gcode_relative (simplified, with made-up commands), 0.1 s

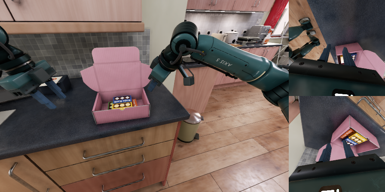R 502 -132 146, 50 20 -85, -68 69 -24, 37. L 478 218 134, 9 -26 -96, 93 -33 18, 39. Base. Camera 117 -17 356, 82 -16 -55, -19 -98 0

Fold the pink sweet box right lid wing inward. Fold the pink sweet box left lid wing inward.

T1 G91 G1 X5.3 Y-9.6 Z2.5 A-1.5 B0.6 C3.8 S37.5
T2 G91 G1 X14.4 Y-3.9 Z1.5 A-1.1 B-0.1 C2.0 S38.7
